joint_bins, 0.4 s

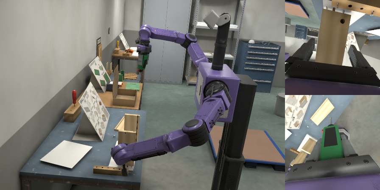R joints 151 54 45 95 81 120 28, 481 -330 463, 0 0 -100, -64 -77 0, 46. L joints 57 66 96 76 129 81 47, 496 290 139, 2 -89 -45, 100 2 0, 94. Torso joints 826. Base. Camera 355 1509 878, 6 -94 -33, -99 -9 7

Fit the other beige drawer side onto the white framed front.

127 127 128 128 128 128 128 98 175 150 123 180 61 124 208 146 128 128 128 128
